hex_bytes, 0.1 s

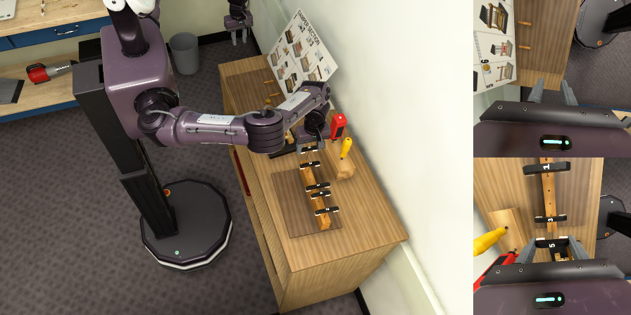R 218 1051 724, 0 100 0, -98 0 -20, 63. L -30 969 1239, 0 100 0, -95 0 -32, 33. Base. Camera 1229, -4 83 55, 100 4 0

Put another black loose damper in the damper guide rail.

7F88036C4800800800834800800800800800800B27800800800
